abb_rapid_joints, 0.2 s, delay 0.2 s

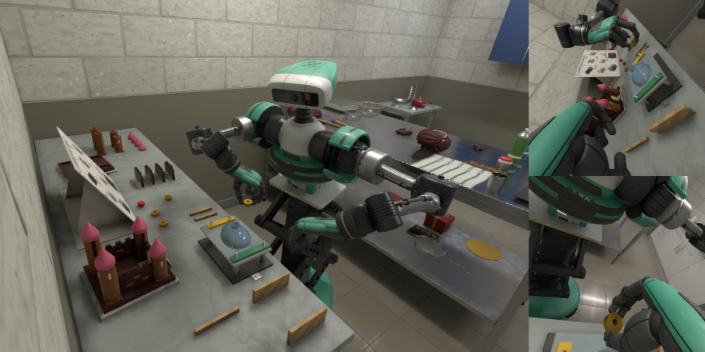R joints 93 11 -68 81 117 -100 -71, 400 70 156, -1 -1 -100, -85 52 0, 22, tips 15 28 124, 23 65 125, 6 66 125, -10 43 55, -22 42 51. L joints 101 82 -78 88 133 -74 -87, 520 366 187, 39 -13 -91, -4 99 -16, 16, tips 17 -26 107, 17 -69 108, 6 -44 74, -10 -40 66, -21 -39 60. Torso joints 206. Base. Camera 975 662 658, -66 -61 -45, -70 71 7
T_ROB_R: MoveAbsJ [93.4,10.6,-68.3,81.0,117.3,-100.2,-70.9], vmax, fine, tool0;
T_ROB_R: g_MoveTo 22.4;
T_ROB_R: Set_thumb [14.6,28.2,124.4];
T_ROB_R: Set_index [23.4,64.8,125.3];
T_ROB_R: Set_middle [5.8,66.4,125.0];
T_ROB_R: Set_ring [-10.1,43.3,55.4];
T_ROB_R: Set_little [-21.9,41.7,50.6];
T_ROB_L: MoveAbsJ [101.2,81.5,-78.2,88.5,132.5,-74.4,-87.4], vmax, fine, tool0;
T_ROB_L: g_MoveTo 15.6;
T_ROB_L: Set_thumb [17.0,-25.6,106.6];
T_ROB_L: Set_index [17.0,-68.7,108.0];
T_ROB_L: Set_middle [6.4,-43.7,74.3];
T_ROB_L: Set_ring [-10.0,-39.9,65.8];
T_ROB_L: Set_little [-21.1,-38.8,59.7];
Set_torso [206.1];
Set_base [0.0,0.0,0.0];

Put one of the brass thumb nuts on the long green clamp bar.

T_ROB_R: MoveAbsJ [93.4,11.2,-68.2,82.1,117.5,-100.0,-70.4], vmax, fine, tool0;
T_ROB_R: g_MoveTo 7.1;
T_ROB_R: Set_thumb [15.6,37.4,122.0];
T_ROB_R: Set_index [22.4,60.7,124.0];
T_ROB_R: Set_middle [5.9,60.4,123.0];
T_ROB_R: Set_ring [-10.0,42.9,55.6];
T_ROB_R: Set_little [-21.5,41.3,51.2];
T_ROB_L: MoveAbsJ [101.4,82.0,-78.1,89.5,132.4,-74.2,-86.9], vmax, fine, tool0;
T_ROB_L: g_MoveTo 15.5;
T_ROB_L: Set_thumb [16.9,-24.8,106.7];
T_ROB_L: Set_index [16.7,-68.7,107.9];
T_ROB_L: Set_middle [6.4,-43.8,74.4];
T_ROB_L: Set_ring [-10.1,-39.6,65.5];
T_ROB_L: Set_little [-21.4,-39.2,59.1];
Set_base [44.0,60.6,5.8];
